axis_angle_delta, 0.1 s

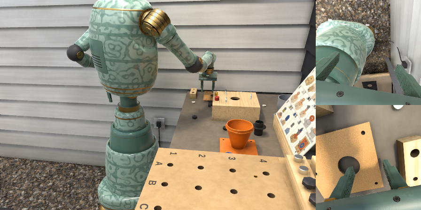R 517 -93 771, 0 1 -100, -70 72 1, 56. L 45 267 728, 6 -10 -99, 91 40 1, 110. Base. Camera -647 -1344 1395, 49 78 -39, 84 -54 -4

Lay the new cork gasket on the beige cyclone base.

right position: 0.0 -0.1 -0.4; rotation: 0.27 -0.83 -0.48 0.1
left position: 0.0 0.0 0.0
base: 0.0 0.0 0.0
